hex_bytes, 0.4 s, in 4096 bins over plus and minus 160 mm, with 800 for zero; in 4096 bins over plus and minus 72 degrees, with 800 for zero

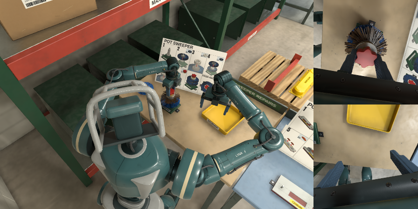R 273 847 652, -1 100 0, 92 0 -40, 110. L 70 928 846, -1 100 0, 62 1 78, 42. Base. Camera 1064, -1 78 63, 100 2 0

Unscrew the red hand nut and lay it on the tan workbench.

8008008008008008000008008008007FB803300B34800800800
